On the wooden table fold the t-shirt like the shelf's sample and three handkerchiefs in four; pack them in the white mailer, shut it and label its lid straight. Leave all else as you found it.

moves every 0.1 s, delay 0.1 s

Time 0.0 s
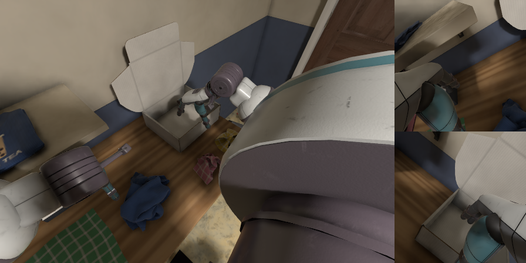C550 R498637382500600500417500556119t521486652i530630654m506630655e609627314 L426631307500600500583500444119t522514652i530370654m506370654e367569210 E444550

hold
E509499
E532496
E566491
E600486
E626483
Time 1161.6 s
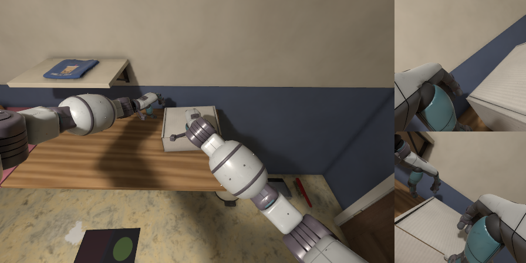C543 R498641408495591541490459590051t522522653i530593654m505594654e585638286 L444652456521586546462551423061t521483653i530401655m506402655e382577312 E500543

R532484500501494501500t500502500i500496500m500496500 L481497475508496497500t500491500i500506500m500505500
R537488500500494501500t500499500i499500500m501500500 L479499476508496497500t500498500i500506500m500505500
R543490501500494501500t500504499i500498500m500498500 L478499478508496498500t500498500
R547493501501494501500t500501500m500499500 L478502480508495498500t500501500m500501500
R551496502501493501500t500502500i500499500e550480486 L479503482508495497500t500495499i500504499m500502499
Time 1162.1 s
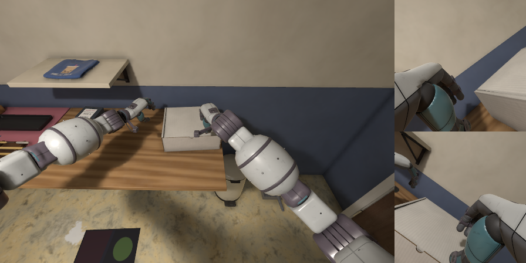C543 R516634408490590542481457588043t521526653i530589654m506589654e606631282 L434650445521579558470562428043t521475653i530411655m506411655e371601290 E500543

R552496502501493501500t500507499i500496499m500498499e551476486 L480505485508496497500t500499500i500501500m500501500
R552494503501494501500t500501500i500499500m500500501e549473486 L480504487508496498500t500498500i500502500
R551497502501494501500i500501500m500501500 L480506487508496498500t500501500i500498500m500499500
R551497502501493501500i500502501m500501501 L480507487507495498500t500499500i500499500m499500500
R552496502501493501500 L481506487507495498500
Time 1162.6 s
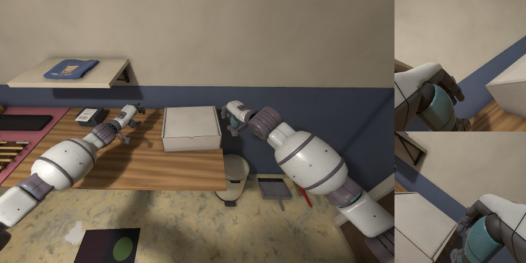C543 R539632409485589543472455585039t521529653i530587654m506588655e626621276 L425651438519570569477571434040t521473653i530413655m506412654e373616277 E500543

R553495503501494501500 L482505487508496497500
R552497503501494501500 L481506487508496498500
R551497502501493500500 L481507488507495498500m501500500
R551496502501493500500 L481506488507495498500t500501500
R552496502501493501500 L480506488507495498500
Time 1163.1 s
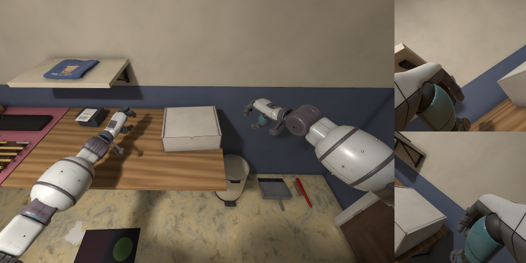C543 R569629410479588542461453579041t521527653i530589655m506589655e649598267 L414653432516559579486580442040t522472653i530412655m506412654e382634262 E500543

R552496503500494501500 L481506488508496498500
R551496503500494501500 L482505488508496498500e525523484
R549497502501494501500 L482505488507495498500
R543497502501494501500 L484505490506496498500
R533498501501495501500 L488503493505497498500
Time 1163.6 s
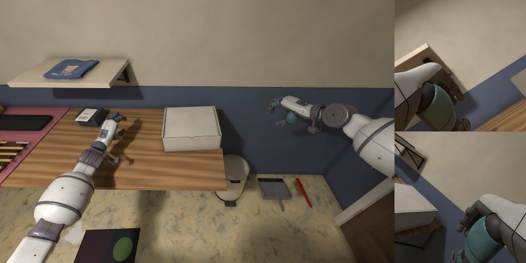C543 R595627411473587542454451573041t521527653i530589655m506589655e657588263 L403655426512548587493588452040t521473653i530412655m506412654e392643253 E500543

R519498501 L492502496503498499500
R507500500
hold
L501500500
hold
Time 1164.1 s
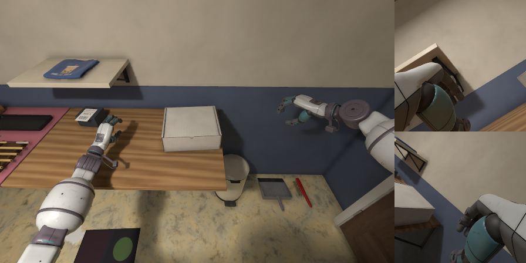C543 R602626411471586541451450571041t521527653i530589655m506589655e656589262 L401655424510545589495589455040t521473653i530412655m506412654e395645252 E500543

hold
hold
B500503500
B500507500
R499500500 B500512499
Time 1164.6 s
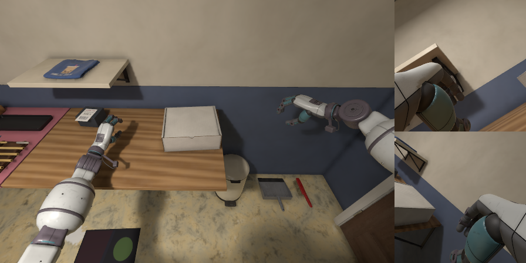C543 R602626411471586541452450572041t521527653i530589655m506589655e656589262 L400655424510545589495589455040t521473653i530412655m506412654e394645252 E500543

B500517499
B500521499
B500525500
B500529499
B500532499
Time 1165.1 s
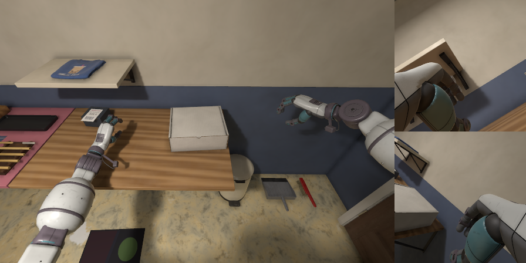C543 R602626411471586541451450571041t521527653i530589655m506589655e656589262 L401655424510545589495589455040t521473653i530412655m506412654e394645252 E500543

B500534498
B500536499
B500538499
B501539499
B501539498
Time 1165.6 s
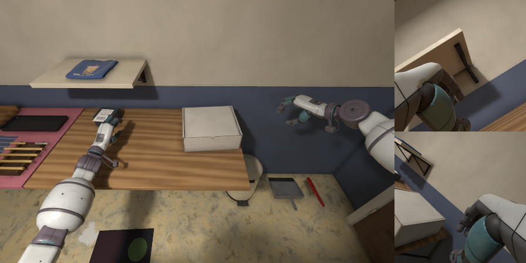C543 R602626411471586541451450571041t521527653i530589655m506589655e656589262 L401655424510545589495589455040t521473653i530412655m506412654e395645252 E500543

B500539498
B500538499
B500536499
B500533499
B500530499
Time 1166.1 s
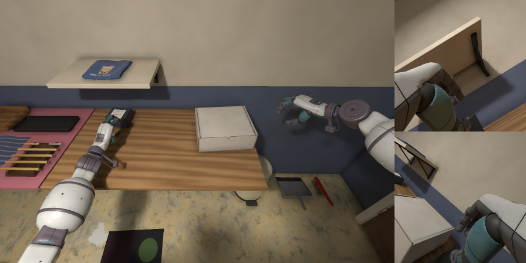C543 R602626411471586541451450571041t521527653i530589655m506589655e658589262 L401655424510545589495589455040t521473653i530412655m506412654e397645252 E500543

B500527499
B500524499
B500520499
B500515499
B500510499
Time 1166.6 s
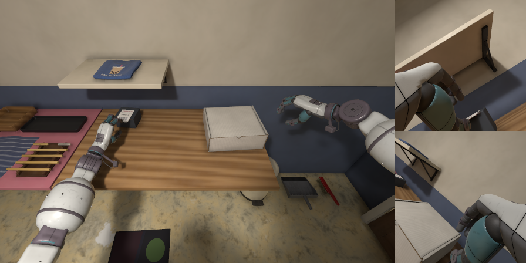C543 R602626411471586541451450572041t521527653i530589655m506589655e657589262 L401655424511545589495589455040t521473653i530412655m506412654e395645252 E500543

B500506500
hold
hold
hold
L499501503t500497500i500504500m500503500
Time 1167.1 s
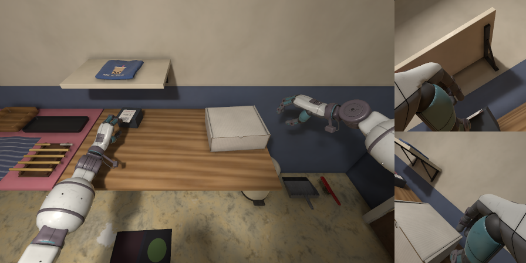C543 R602626411471586541451450572041t521527653i530589655m506589655e656589262 L401655424510545589495589455040t521473653i530412655m506412654e395645252 E500543

L497503507t500496500i500505500m500505500
L496505511t500496500i500506500
L495507514500499500500t500496500i500504500m500505500
L495507515t500497500
L494506516500499500500t500501500m499500500
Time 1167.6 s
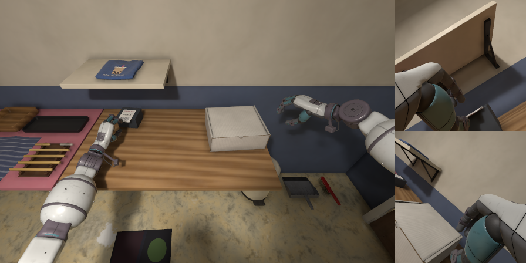C543 R602626411471586541451450572041t521527653i530589655m506589655e656589262 L399658430510545589495589456029t522467653i530418655m506418654e396644259 E500543

L494506515500499500500t500497499i500503499m500501499
L495506515t499500500i500501500m499500500
L496506516500499500500t500499500i500501500m500501500
L498505517t500495499i500503499m500502500
L500505517t501489498i500507498m501504499
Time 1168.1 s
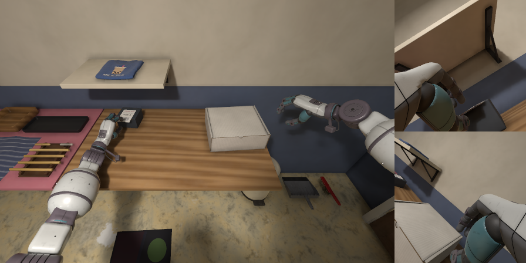C543 R602626411471586541451450572041t521527653i530589655m506589655e656589262 L397661438509544589496590456026t521466653i530420654m506419654e400641269 E500543

L501504516t501489498
L501502514t500503501i500496501m500498500
L501502510t499507502m500497501
L500501505
hold
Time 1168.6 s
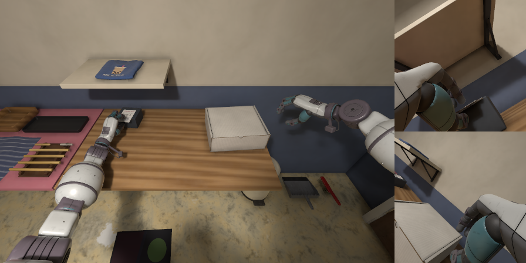C543 R602626411471586541451450572041t521527653i530589655m506589655e656589262 L397662445509544589496590456025t521464653i530420654m506419654e402638276 E500543

L500499500
hold
Lt500498500i500501500m500501500
L500499501t500494500i500504500m500505500
L500499502
Lt500495500i500505500m500505500
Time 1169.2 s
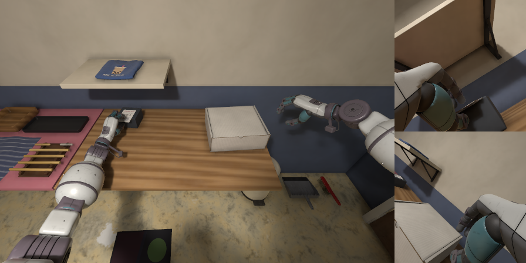C543 R602626411471586541451450572041t521527653i530589655m506589655e656589262 L397662445509544589496590456018t521461653i530422654m506422654e402638276 E500543

Lt500496500i500505500m500505500
L500500500t500496500i500505500m500505500
Lt500496500i500505500m500505500
Lt500496500i500505500m500505500
Lt500496500i500505500m500505500
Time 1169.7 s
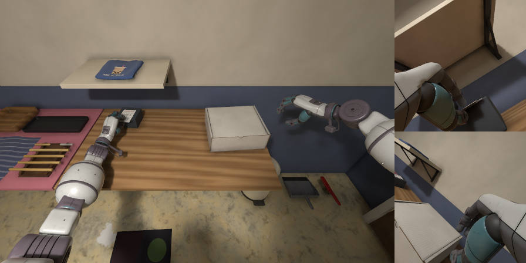C543 R602626411471586541451450572041t521527653i530589655m506589655e656589262 L397662445509544589496590456007t522456653i530428655m506429654e402637277 E500543

Lt500496500i500505500m500505500
Lt500495500i500505500m500505500
Lt500497499i500502499m500501499
Lt501492497i500505498m500502498
Lt501487495i500508496m500503497
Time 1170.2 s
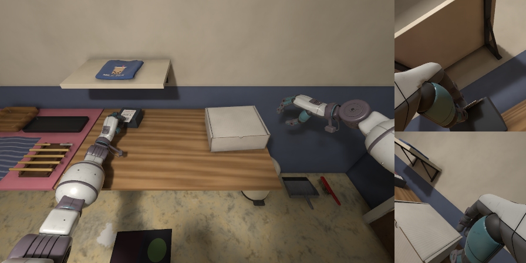C543 R602626411471586541451450571041t521527653i530589655m506589655e656589262 L397662445509544589496590456000t522452653i530432655m506432655e402637277 E500543

Lt501487495i500509496m500505497
Li499510496m500506498
hold
hold
hold
L499500499
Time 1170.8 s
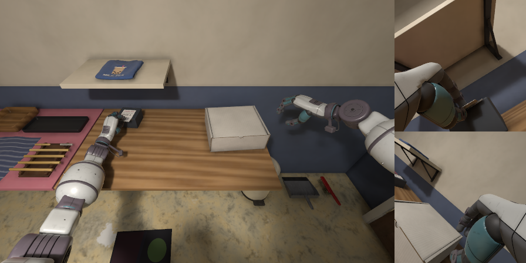C543 R602626411471586541451450572041t521527653i530589655m506589655e656589262 L397661445509544589496590456000t521450652i529433654m506433655e402637277 E500543

L499499499
L499497499
L499496500
L499495500
L499495499
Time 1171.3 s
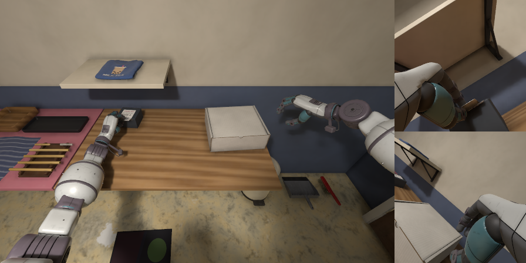C543 R602626411471586541451450572041t521527653i530589655m506589655e656589262 L397660445509544589496590456000t521450652i529433654m506433655e401637276 E500543

L499495499
L499496499
L500495501
L501495501
L501495501
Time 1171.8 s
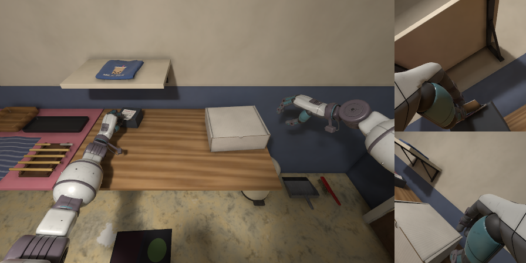C543 R602626411471586541451450571041t521527653i530589655m506589655e656589262 L397657446509544589496590456000t521449652i529434654m506434654e400637276 E500543

L500495501
L499495501t501493498i500506498
L500495502t501495499i500505498m500503498
L500495502
L501495502
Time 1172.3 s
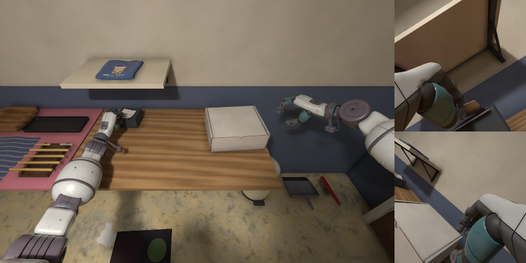C543 R602626411471586541451450572041t521527653i530589655m506589655e656589262 L397655446509545589496590456000t521450652i529434654m506435654e399637276 E500543

hold
hold
hold
L500497500
L500493500
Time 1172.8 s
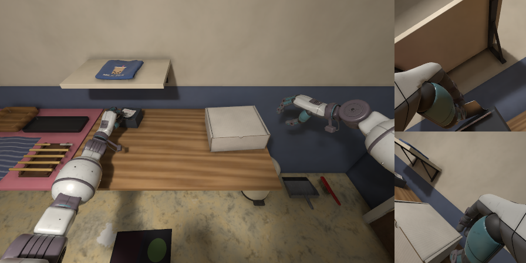C543 R602626411471586541451450572041t521527653i530589655m506589655e656589262 L397654446509544589496590456000t521449652i529434654m505435654e399636276 E500543

L500489501
L501487501
L502485501
L502484501
L503486499
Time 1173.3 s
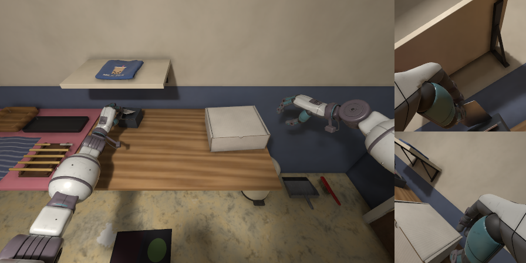C543 R602626411471586541451450571041t521527653i530589655m506589655e656589262 L398647447509545589496589456000t521449652i529434654m505435654e397636275 E500543

L505487498500499500500
L508490496
L510490495
L511491493
L511492493500499500500
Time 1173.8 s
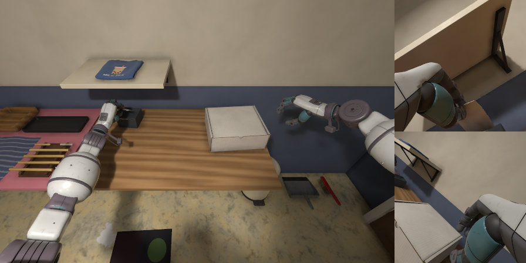C543 R602626411471586541451450571041t521527653i530589655m506589655e656589262 L402641445508545589496589455000t521449652i529434654m505435654e397637272 E500543

L512492493
L512492493
L512493493501499500500
L512492493
L512492493
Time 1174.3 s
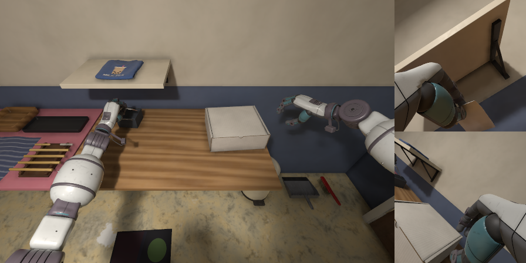C543 R602626411471586541451450572041t521527653i530589655m506589655e656589262 L408637441506544589497590456000t521449652i529434654m505435654e400641268 E500543

L511492493
L510494494
L507495496500499500500
hold
hold
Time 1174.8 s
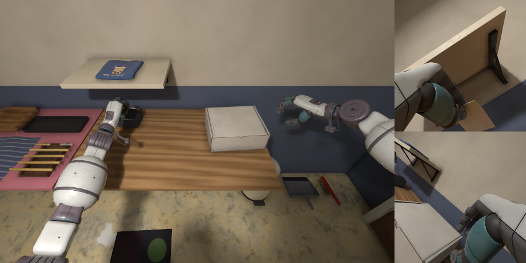C543 R602626411471586541451450571041t521527653i530589655m506589655e656589262 L412634438505544590497590456000t521449652i529434654m505435654e402644265 E500543

L500500500
hold
Rt500502500i500497500m500497500 L501500500
R499500502t500505500i500494500m500494500 L507499499
R498500505499499499500t500505500i500494500 L516498498500499499500
R496501509498498498500t500505500i500494500m500494500 L526496497
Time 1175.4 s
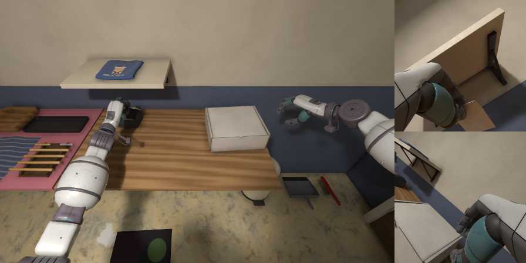C543 R602626412471587541451450571032t521531653i530584655m506584655e656590263 L415633438505544590498590456000t521449652i529434654m505435654e405645265 E500543

R495501511498497498500t500504500i500494500m500494500 L534495496500498499500
R494501512498497498500t500504500i500494500m500494500 L537494495500498499500
R494500512498498498500t500504500i500494499m500494499 L538494495500498499500t500494498i500506498
R494500511498498497500t500504500i500494500m500494500 L537493495500498499500t500495498
R494500511498497497500t500504500i500494500m500494500 L538494495500498499500
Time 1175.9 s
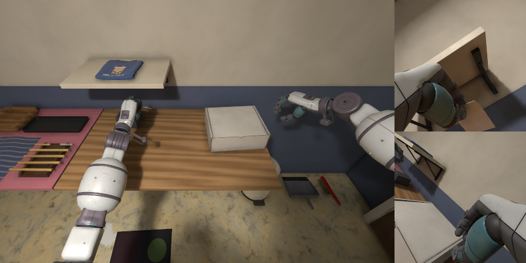C543 R599627418473589536446455571018t522537653i530575654m506575655e651591271 L434630436503544590501590456000t521449652i529434654m505435654e423651264 E500543

R493501512498497498500t500504500m500495500 L537495495500498499500
R494501512498498498500t500505500i500496500 L537495496500498499500
R494502511498498498500t500505500 L537495496500498499500
R495501511498497497500t500505500 L538495496500498499500
R493502511498497497500t500501500m500499500 L538496496500498499500e544502498
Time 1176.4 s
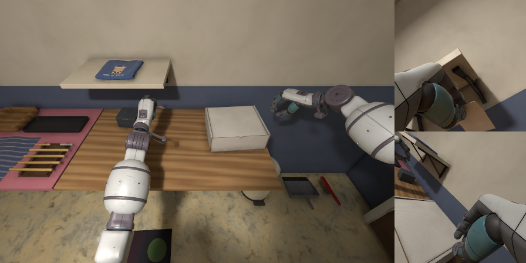C543 R596628423474591532441459570007t522543653i530570655m506570655e647591278 L451627433501544590504590456000t521450652i530435654m506435654e440654263 E500543

R493502511498497498500t500504499i500497499m500498500 L538498497500498499500e543500498
R493503510497498498500t499502500i500500499m500499500 L538501498500497499500e543499498
R493502510497498497500i500501500m500501500 L538501499500497499500
R493502511498497497500m500501500 L538501499500498499500e544495497
R493503510498497498500 L538500498500498499500e544492497
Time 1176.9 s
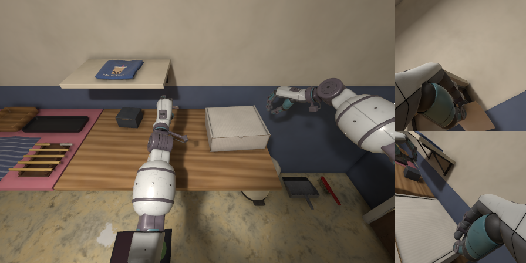C543 R592629429477594526435466568003t521546653i530570655m506570655e640590289 L473626432498544590508590456000t521450652i530435654m506435654e468654261 E500543

R494503510498497498500 L538501498500498499500e547490496
R494503509498497498500 L538500499500498499500e550488496
R495503508498498498500 L531501499499498499500e543488496
R495502506499499498500 L524501499e536488497
R496501505499499498500 L519500499500499499500e526490498
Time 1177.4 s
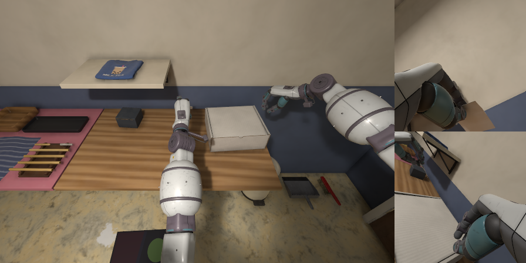C543 R589631433479595522431470566003t521546653i530570655m506570655e634589295 L490626431496545589511589456000t521450652i530435654m506435654e491648259 E500543

R496502505 L519500499500499499500e514494498
R495502506499498499500 L524500499500498499500e507498499
R495502508498498498500 L529500500e497501501
R494504509498498497500 L533500500500498499500e485505504
R493503510498497497500 L535498500501498499500t501493498i500506498e478506508
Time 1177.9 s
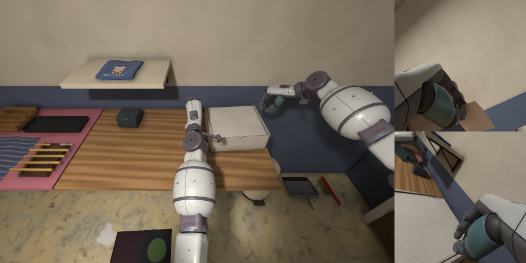C543 R587632437482596519428474565003t521546653i530570655m506570655e629588301 L503626431494545589514589456000t521450652i530435654m506435654e492647260 E500543

R492505509498497498500 L537500499500498499500t501492498i500507497e478504511
R492504510498497498500 L538500499500498499500t501490497i500508496m501503498e481501514
R493503511498498497500 L539499500500498499500e484498518
R491505511498497497500 L539503500500498499500i499508497m501504498e487496519
R491507510498497498500 L538505501500499499500e488494522
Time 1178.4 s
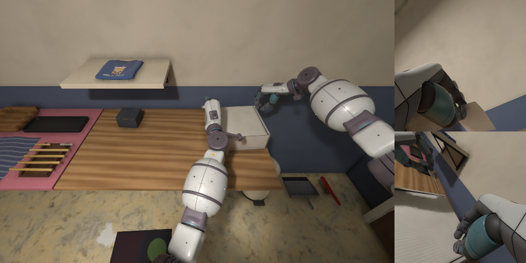C543 R583634442485598514424479562003t521546653i530570655m506570655e621585310 L523627430491545589517589457000t521449652i530435654m506434653e483647268 E500543

R490506510498497498500 L538505502500499499500e490490524
R490506511498498497500 L537507502499499499500e493488526
R490507511498498497500 L537507502499499499500e497485527
R490508511497498497500 L537509502e500483527
R490507511498497498500 L537508503500499499500e504480528
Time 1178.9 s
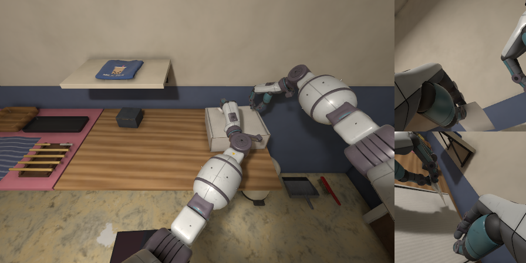C543 R578638447488599509420485559003t521546653i530570655m506570655e609582319 L543630431489545589519589458000t521449652i529435654m506434653e480640282 E500543

R490507510498497498500 L533508503e506481525
R493507507 L525507502499500499500e505484520
R496502505499499498500 L515503501499500499500e503490512
L506500500e501495506
L502501499t501493498i500507497m500503499
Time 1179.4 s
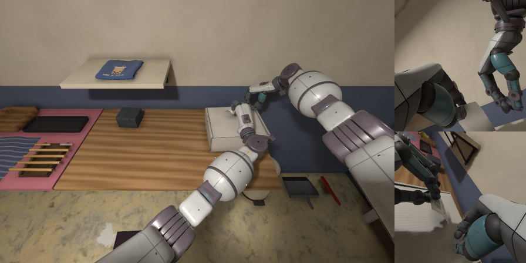C543 R575640450490599506418488556003t521546653i530570655m506570655e599578325 L553633432489545589521588458000t521449652i529435654m506434653e482633290 E500543

Lt500496499i500506498m500502499
hold
hold
L500501501500500499500t501495498
L500501501500499498500e498497505
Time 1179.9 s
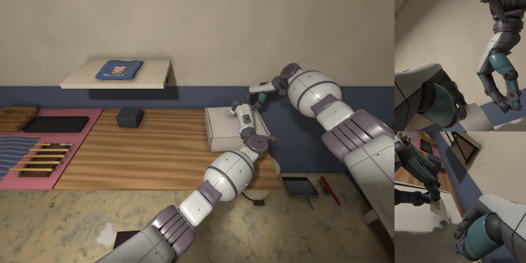C543 R575640450490599506418488556003t521546653i530570655m506570655e599578325 L554634432489545589522588458000t521450652i529435654m506434654e482633290 E500543

L501501501500499497500e498494508
L501502502500498497500e500493508
L502503502500498496500e502493507
L502504502500498496500
L501502502501499497500e501494507
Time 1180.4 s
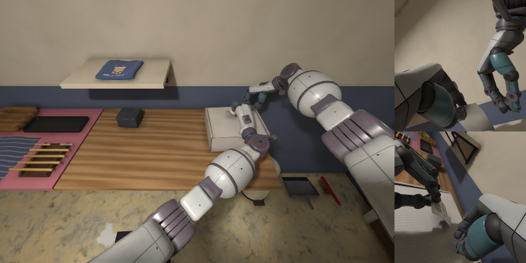C543 R575641450491599506418489556003t521546653i530570655m506570655e599578325 L554635433489546588528587459000t521450652i529435654m506434653e482631294 E500543

L501501501500499498500e499494507
hold
L500501501500500499500
hold
hold
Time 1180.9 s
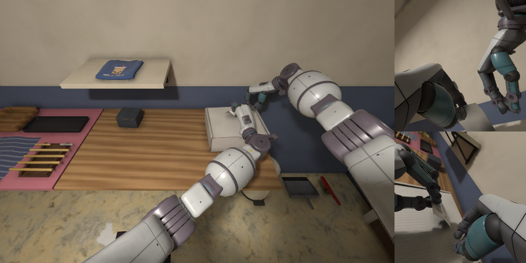C543 R575640450490599506418488556003t521546653i530570655m506570655e599578325 L554635433490545589531586460000t521450652i529435654m506434653e482629296 E500543

R500500500
L501501499
L501502499500499499500e500497504
L502504499500498498500e501494506
L501504499500498498500e502494506
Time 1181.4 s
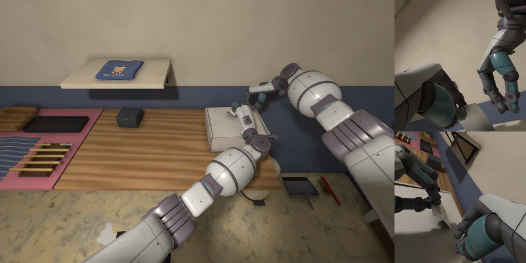C543 R575640450491599507418488556003t521546653i530570655m506570655e599578325 L555636433489545589533586460000t521450652i529435654m506434653e483627297 E500543

L501505498e500496504
L501504497499499500500e497498504
L500504497e496499504
L501505496499500500500e496500503
L501504497e496498503
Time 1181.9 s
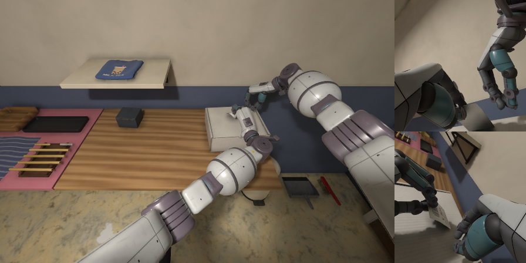C543 R575640450491599506418489556003t521546653i530570655m506570655e599578325 L555638431488546588534585460000t521450652i529435654m506434653e481626299 E500543

L501505497499500500500e497498503
L500506498498500500500e496498503
L500506498e496498503
L500504498499500499500e496498504
L500505497e496498504
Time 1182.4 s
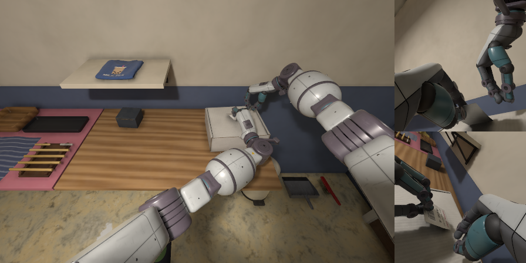C543 R575640450490599507418488556003t521546653i530570655m506570655e599578325 L555641430489548587534584458000t521450652i529435654m506434653e479625301 E500543

L500505497498500500500e496498504
L501504498e497497504
L501505498498500500500e498497504
L500507498e498498503
L500504499499500500500e497497504
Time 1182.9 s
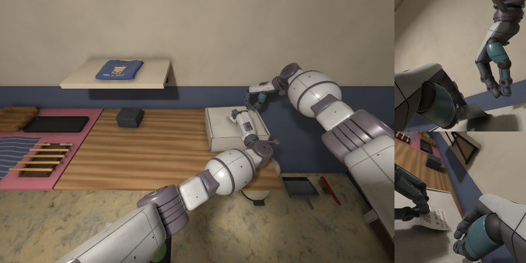C543 R575641450490599506418489556003t521546653i530570655m506570655e599578325 L555644429488550586534583456000t521450652i529435654m506434653e478624303 E500543

L500504499499500500500e497496504
L500505498498500500500e497497504
L500504499e497497504
Le499498503
hold
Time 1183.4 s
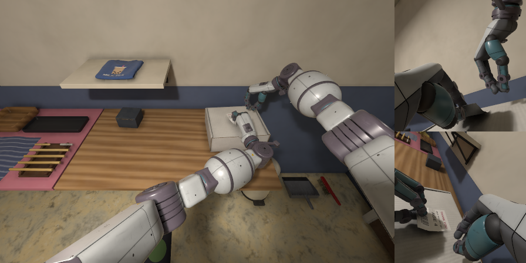C543 R575640450490599507418488556003t521546653i530570655m506570655e599578325 L555646428489551585534582455000t521450652i529435654m506434653e477622304 E500543

hold
R495501499
R490503498
R484505497
R481505497
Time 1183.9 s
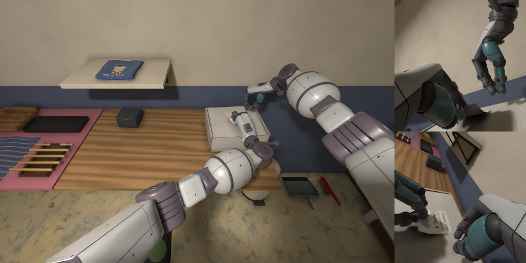C543 R571641449491599506418489556003t521546653i530570655m506570655e600580324 L555646428488551585534582455000t521450652i529435654m506434653e477622305 E500543

R479506496
R479506496501500501500
R479507496
R479507497
R479507498e498504499
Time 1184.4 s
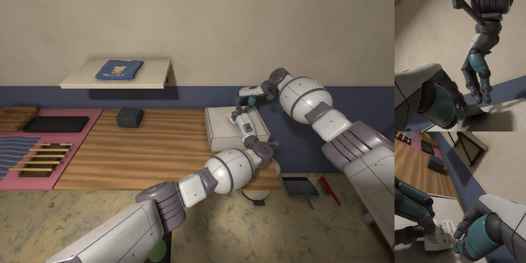C543 R560644448490599507418488556003t521546653i530570655m506570655e600585322 L555646428488551585534582455000t521450652i529435654m506434653e476622305 E500543

R480510498e497503500
R484509498e496504500
R488506498
R494503499
hold
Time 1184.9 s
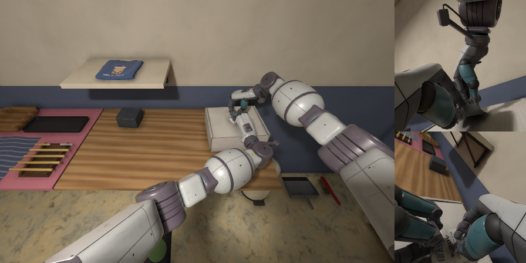C543 R552648447490599507418488556003t521546653i530570655m506570655e599587321 L555646428488551585534582455000t521450652i529435654m506434653e477622305 E500543

hold
hold
hold
R500501500
R500502500
